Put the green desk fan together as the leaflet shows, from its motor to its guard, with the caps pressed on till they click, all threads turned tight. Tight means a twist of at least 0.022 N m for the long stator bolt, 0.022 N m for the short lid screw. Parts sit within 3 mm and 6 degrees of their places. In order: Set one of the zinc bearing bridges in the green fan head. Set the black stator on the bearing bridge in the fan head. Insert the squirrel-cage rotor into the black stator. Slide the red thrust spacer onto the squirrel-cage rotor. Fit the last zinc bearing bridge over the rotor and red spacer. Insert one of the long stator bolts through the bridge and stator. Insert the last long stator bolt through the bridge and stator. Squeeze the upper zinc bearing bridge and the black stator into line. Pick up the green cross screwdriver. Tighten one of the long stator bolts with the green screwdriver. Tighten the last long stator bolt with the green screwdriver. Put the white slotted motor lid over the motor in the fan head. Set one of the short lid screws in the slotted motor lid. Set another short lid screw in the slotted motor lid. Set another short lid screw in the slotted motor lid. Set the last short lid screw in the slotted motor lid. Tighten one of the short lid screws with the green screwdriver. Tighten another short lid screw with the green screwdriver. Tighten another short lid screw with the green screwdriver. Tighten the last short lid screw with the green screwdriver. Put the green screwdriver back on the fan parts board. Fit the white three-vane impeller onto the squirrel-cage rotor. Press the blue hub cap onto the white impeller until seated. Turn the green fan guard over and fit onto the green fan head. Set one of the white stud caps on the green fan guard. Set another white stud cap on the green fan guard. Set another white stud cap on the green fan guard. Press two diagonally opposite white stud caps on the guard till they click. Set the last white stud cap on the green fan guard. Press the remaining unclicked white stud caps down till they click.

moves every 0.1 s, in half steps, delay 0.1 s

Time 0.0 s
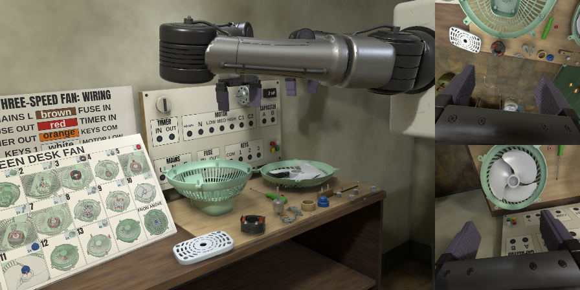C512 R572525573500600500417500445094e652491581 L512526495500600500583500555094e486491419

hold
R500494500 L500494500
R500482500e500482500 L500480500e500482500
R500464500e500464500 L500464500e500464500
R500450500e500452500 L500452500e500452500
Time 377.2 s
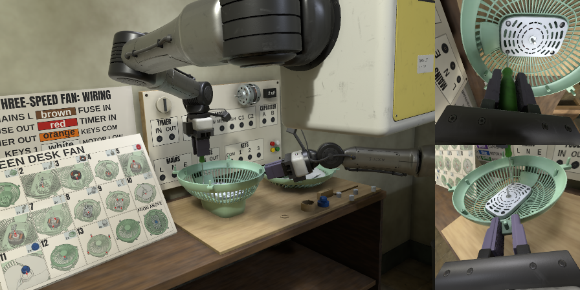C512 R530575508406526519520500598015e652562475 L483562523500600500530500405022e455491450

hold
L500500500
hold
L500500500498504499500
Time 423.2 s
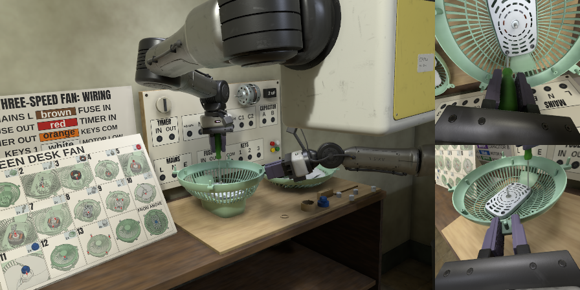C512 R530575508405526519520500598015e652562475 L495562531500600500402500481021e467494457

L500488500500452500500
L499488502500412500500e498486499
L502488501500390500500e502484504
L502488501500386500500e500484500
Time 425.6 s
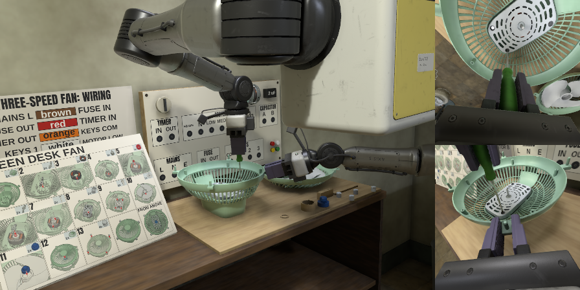C512 R530575508405526519520500598015e652561475 L511560508500600500500500600021e460480453

L500504500500444500500
L500502500500468500500
hold
L500500500500496500500
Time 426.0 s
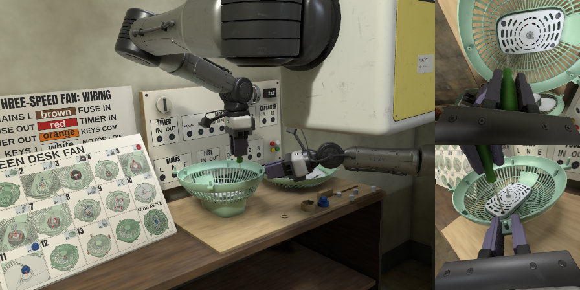C512 R530575508405526519520500598015e652562475 L511560508500600500472500596021e460481453

hold
hold
L498500499
L498502499
L498504499
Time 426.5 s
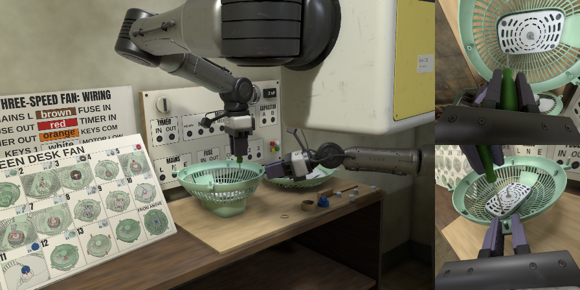C512 R530575508405526519520500598015e652562475 L510560508500600500471500596021e460481453

L500506500500508500500
L500504500500550500500
L499504502500594500500e500504500
L499504502500618500500
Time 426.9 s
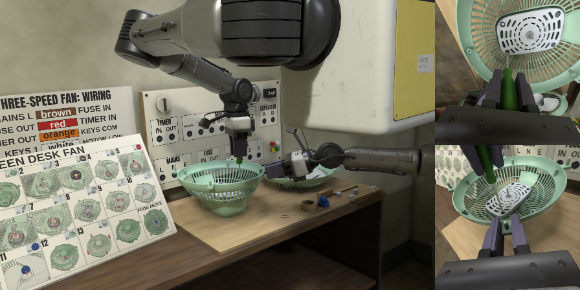C512 R530575508405526519520500598015e652562475 L510561508500600500494500600021e460481453

L502504501500624500500
L502504501500626500500e498508499
L502504501501626498500
L500504500501624498500e497504498
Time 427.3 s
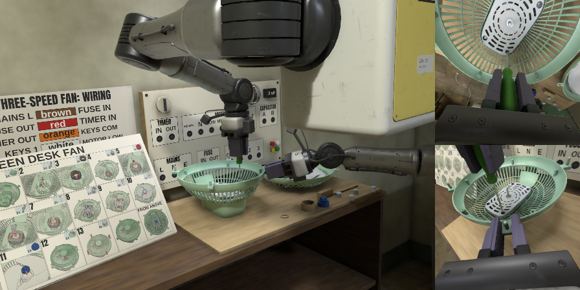C512 R530575508405526519520500598015e652562475 L511561508500600500573501568021e460483453

L501502498500624500500
L503502500500626500500
L503502500500626500500e498504499
L501502498500624500500
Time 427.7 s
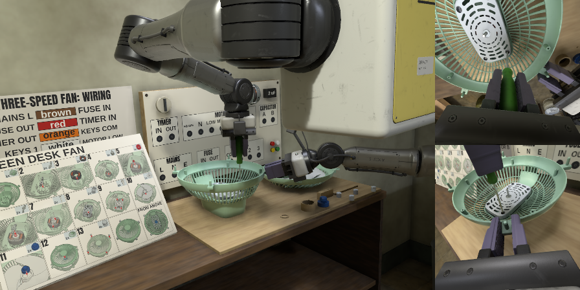C512 R530575508405526519520500598015e652562475 L511561508500600500599500485021e459484453

L501502498500624500500
L501502498500624500500e497506500
L500502497500624500500
L500502497500624500500e496500499
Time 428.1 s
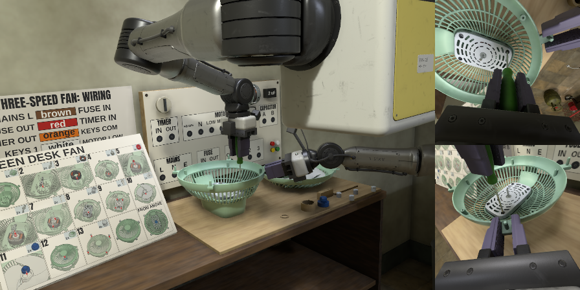C512 R530575508405526519520500598015e652562475 L511561508500600500550500414021e459485452

L498502499498624499500
L500502500500624500500e500502500
L500502497500624500500
L500502497500624500500e499498502
